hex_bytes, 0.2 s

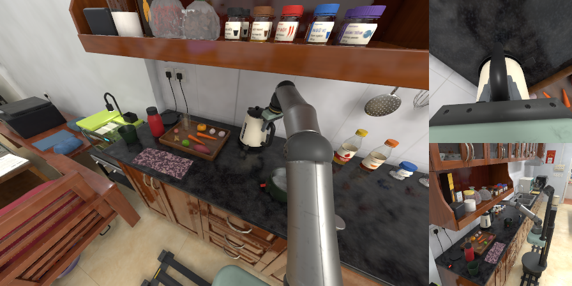R 275 436 638, -9 98 17, -87 0 -49, 24. Base. Head 26 40. Camera 589, 0 64 77, 100 0 0

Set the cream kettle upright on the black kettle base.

80A7FD83880A8477FF6C0800800800800800
